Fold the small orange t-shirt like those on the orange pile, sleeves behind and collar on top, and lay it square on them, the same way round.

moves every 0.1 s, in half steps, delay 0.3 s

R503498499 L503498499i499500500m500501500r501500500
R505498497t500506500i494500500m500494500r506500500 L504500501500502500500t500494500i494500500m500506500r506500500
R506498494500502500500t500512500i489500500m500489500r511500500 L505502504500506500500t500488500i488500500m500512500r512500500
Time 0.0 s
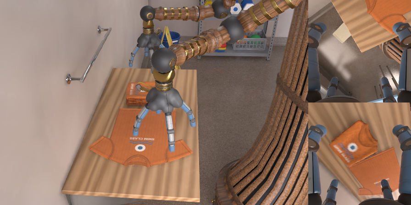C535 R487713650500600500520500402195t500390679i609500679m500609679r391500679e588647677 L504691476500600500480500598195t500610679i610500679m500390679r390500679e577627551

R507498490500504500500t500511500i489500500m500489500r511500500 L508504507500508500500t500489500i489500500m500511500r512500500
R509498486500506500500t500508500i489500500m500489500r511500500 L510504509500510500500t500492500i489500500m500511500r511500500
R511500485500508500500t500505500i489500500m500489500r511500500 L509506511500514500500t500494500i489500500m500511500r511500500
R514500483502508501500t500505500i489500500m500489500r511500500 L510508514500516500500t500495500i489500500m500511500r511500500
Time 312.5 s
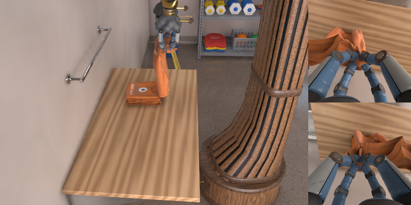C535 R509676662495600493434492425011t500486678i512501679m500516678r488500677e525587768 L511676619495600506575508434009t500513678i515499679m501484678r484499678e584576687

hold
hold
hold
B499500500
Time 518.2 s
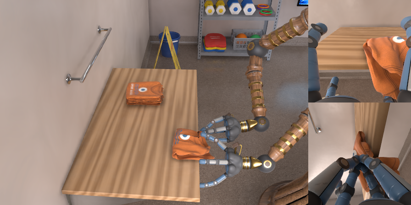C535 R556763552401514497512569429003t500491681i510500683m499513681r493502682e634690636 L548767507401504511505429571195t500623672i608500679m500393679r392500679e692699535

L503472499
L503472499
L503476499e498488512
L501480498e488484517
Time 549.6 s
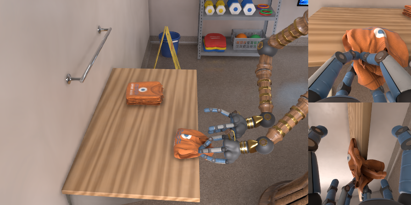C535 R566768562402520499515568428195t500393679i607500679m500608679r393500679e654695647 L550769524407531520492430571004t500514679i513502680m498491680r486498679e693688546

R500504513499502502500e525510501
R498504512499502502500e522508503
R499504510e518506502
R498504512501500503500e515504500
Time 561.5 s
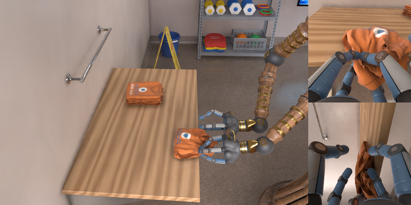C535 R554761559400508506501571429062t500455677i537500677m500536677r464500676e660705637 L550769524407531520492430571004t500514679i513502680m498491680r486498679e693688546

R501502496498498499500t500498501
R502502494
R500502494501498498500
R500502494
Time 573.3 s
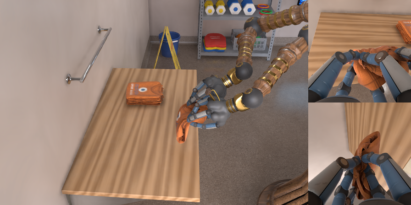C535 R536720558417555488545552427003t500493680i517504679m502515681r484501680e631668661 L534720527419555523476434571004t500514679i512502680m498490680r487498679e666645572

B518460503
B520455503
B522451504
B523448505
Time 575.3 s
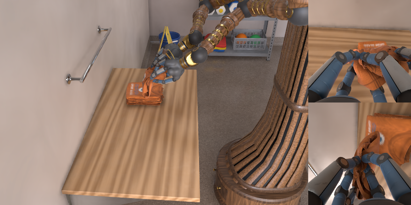C535 R492720653418555483549552430003t500493680i517504679m502515681r484501680e580668761 L491720622418555518472434570004t500514679i512502680m498490680r487498679e621645674

B504491501
hold
hold
hold
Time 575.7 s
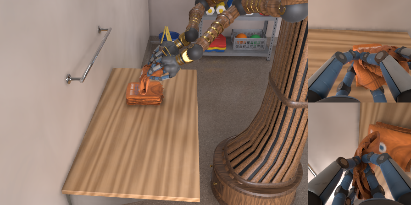C535 R489720658418555483549552430003t500493680i517504679m502515681r484501680e577668768 L489720627418555518471434570004t500514679i512502680m498490680r487498679e618645681

hold
hold
R497500503 L497498503
R493498502 L493498502
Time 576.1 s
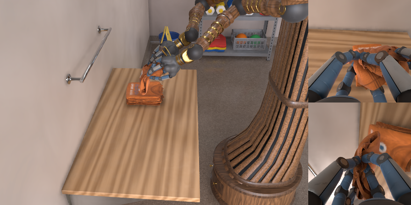C535 R489720658418555483549552430003t500493680i517504679m502515681r484501680e577668768 L489720627418555518471434570004t500514679i512502680m498490680r487498679e618645681

R489496501 L490498499
R485498500 L487500500
R480500502501498498500 L482500503501498498500
R475500505 L478498504
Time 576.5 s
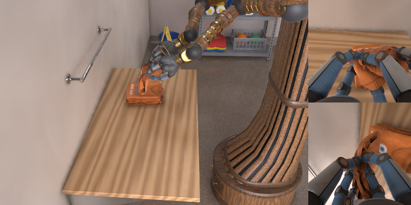C535 R487720659418555483549552430003t500493680i517504679m502515681r484501680e576667768 L487720628418555518471434570004t500514679i512502680m498490680r487498679e617644681

R474498504 L474498504
R472500504 L472500504
R470500503500498500500 L470500501500498500500
R468500502501498498500 L470500501501498498500
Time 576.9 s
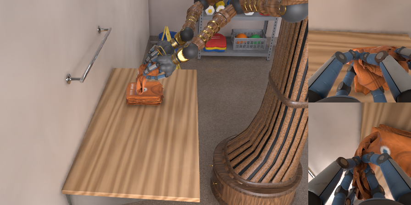C535 R481720660419556483550552431003t500493680i517504679m502515681r484501680e575665768 L481720629419555517470434569004t500514679i512502680m498490680r487498679e613643680

R468500502 L470502501501498498500
R468502502 L470502501
R468504501500498500500 L468504501
R466506500501498498500 L466506500501500498500
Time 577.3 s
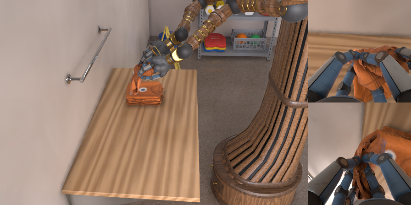C535 R473721661419556482551551431003t500493680i517504679m502515681r484501680e572663767 L474721630419556516468435569004t500514679i512502680m498490680r487498679e607642678

R465510499 L465510497
R467514498501500498500 L468514496499500497500
R480518498 L480520496
R492520498 L492522498
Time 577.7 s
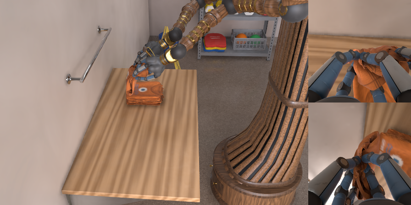C535 R465724661420557481552551432003t500493680i517504679m502515681r484501680e569661765 L466724630420557516468435569004t500514679i512502680m498490680r487497679e601641676

R502526501 L503526497
R510530501 L509530497
R517528499 L516528497
R523522499 L524522497501500503500
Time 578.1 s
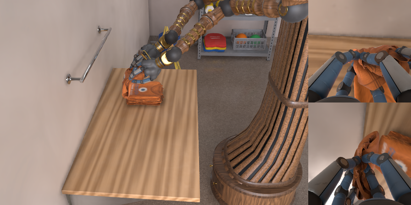C535 R463728661420558481553551432003t500493680i517504679m502515681r484501680e568663762 L464728629420558516467436569004t500514679i512502680m498490680r487497679e598645674

R532518499499500502500 L532518498
R536516499 L537516497
R536516499 L535516496499500502500
R534520500499500502500 L532520498
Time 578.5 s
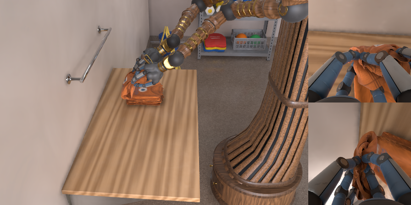C535 R468734661420557481552551432003t500493680i517504679m502515681r484501680e572668763 L468734629420557516468435569004t500514679i512502680m498490680r487497679e602650674

R528520498 L528522496
R525522500 L526522498501500503500
R523522499502502501500 L524522497
R521518500501500503500 L520518496
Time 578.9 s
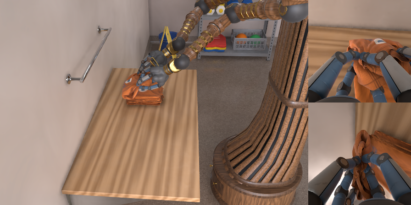C535 R475739661419556481552551431003t500493680i517504679m502515681r484501680e577673764 L476739629419556516468435569004t500514679i512502680m498490680r487498679e608655674

R517516499 L518516497
R513514500 L513514498499500502500
R511510499 L511510499
R509506499 L509506499
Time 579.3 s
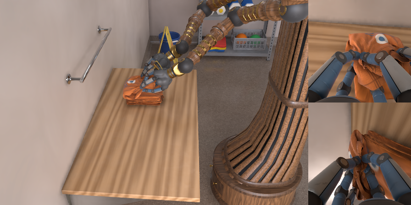C535 R479743662419555481551552431003t500493680i517504679m502515681r484501680e581677765 L479743629418555516469434569004t500514679i512502680m498490680r487498679e612659674

L505504497
R503500499
hold
hold
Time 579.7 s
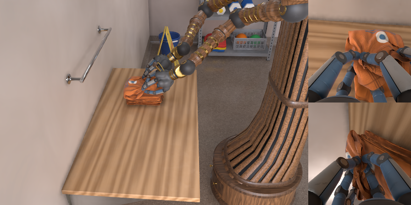C535 R480745662419555481551552431003t500493680i517504679m502515681r484501680e582678765 L480745629418555516470434569004t500514679i512502680m498490680r487498679e614661674

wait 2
R504500499 L505500497
R505502497 L509502497
R507506498501502503500 L512504495
R509508499 L514508494499500502500
R509510499499500502500 L514510494
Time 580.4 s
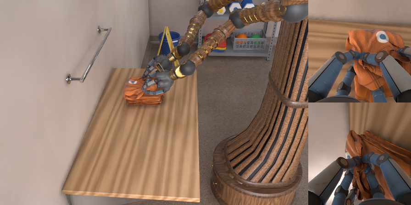C535 R480745662419555481551552431003t500493680i517504679m502515681r484501680e582678765 L481745629418555516470434569004t500514679i512502680m498490680r487498679e615661674

R508510500 L514510494
R506510500499500502500 L514510494501500503500
R506510500501500503500 L514512494
R509512499 L514512496
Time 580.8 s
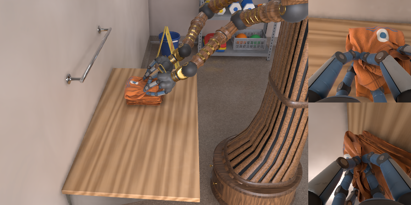C535 R481747662418554481550552431003t500493680i517504679m502515681r484501680e584681764 L483747628418554516470434569004t500514679i512502680m498490680r487498679e617664673

R508512500 L514512496499500502500
R506516500499500502500 L512514495
R506518502 L512514495499500502500
R504518501 L509510497
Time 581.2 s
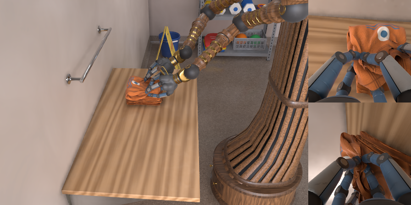C535 R483749662417553481550553431003t500493680i517503679m502515681r484501680e586682764 L486750628417553516471434569004t500514679i512502680m498491680r487498679e620667672

R503516503 L505506497
L503504497
hold
hold
